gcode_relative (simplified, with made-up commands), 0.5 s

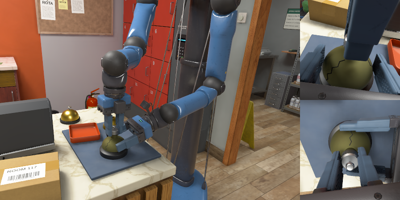R 579 143 91, 0 0 -100, -98 20 0, 28. L 577 145 53, 92 -27 -28, -28 -96 0, 81. Base. Camera 1002 669 442, -70 -63 -33, -68 73 6

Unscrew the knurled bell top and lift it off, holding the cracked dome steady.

T1 G91 G1 X-0.3 Y0.0 Z0.2 A0.2 B0.1 C59.1 S17.8
T2 G91 G1 X0.0 Y0.0 Z0.0 A0.0 B0.0 C0.0 S70.0
